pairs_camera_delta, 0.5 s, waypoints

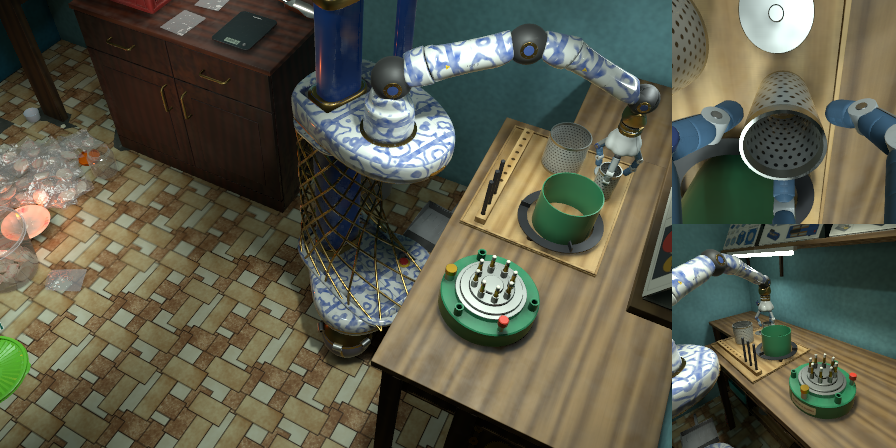R 764 -147 1740, 1 65 76, 49 66 -57, 69, tips 0 -42 147, 37 21 147, -37 22 146. Base. Camera 1340, 0 -65 -76

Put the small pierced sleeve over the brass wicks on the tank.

position x=+0 y=+1 z=+1 rotation rx=+0.0 ry=+0.1 rz=-0.1 grip=-27 thumb thumb_x=+0 thumb_y=+14 thumb_z=-2 index index_x=-15 index_y=-9 index_z=-3 middle middle_x=+15 middle_y=-9 middle_z=-3
